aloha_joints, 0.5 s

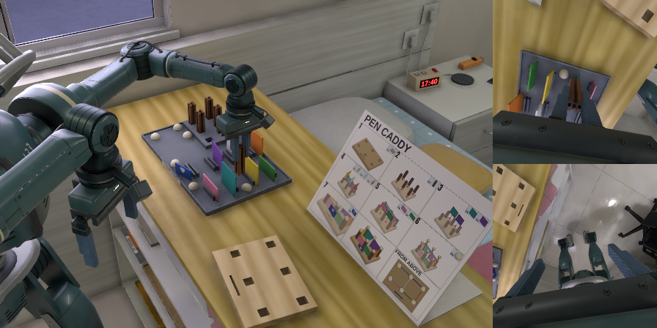R joints 124 21 -89 100 -56 96 -98, 352 -27 332, 0 0 -100, 0 -100 0, 110. L joints -34 90 39 102 92 -95 -20, 367 493 149, 0 -1 -100, -54 -84 1, 20. Torso joints 411. Base. Camera 799 -563 980, -29 74 -60, 93 37 1
[-0.586, 1.577, 0.679, 1.783, 1.603, -1.659, -0.352, 0.18, 2.172, 0.360, -1.553, 1.754, -0.972, 1.684, -1.706, 1.00, 0.411, 0.000, 0.000, 0.000]

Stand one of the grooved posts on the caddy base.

[0.506, 1.300, -0.257, 1.778, 1.394, -1.875, -0.330, 0.00, 2.171, 0.356, -1.555, 1.750, -0.974, 1.684, -1.708, 1.00, 0.411, 0.000, 0.000, 0.000]
